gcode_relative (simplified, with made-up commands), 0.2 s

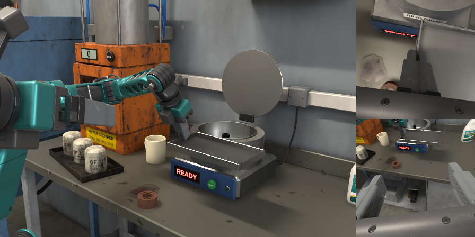R 400 -108 1290, 8 94 -32, 99 -5 11, 94. L 369 473 1087, 17 46 -87, 93 -36 0, 3. Camera 687 -510 1418, -31 91 -26, 95 33 1

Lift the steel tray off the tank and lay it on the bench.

T1 G91 G1 X0.0 Y-0.1 Z0.0
T2 G91 G1 X28.0 Y-22.1 Z-28.9 A0.0 B-0.1 C0.1 S0.0
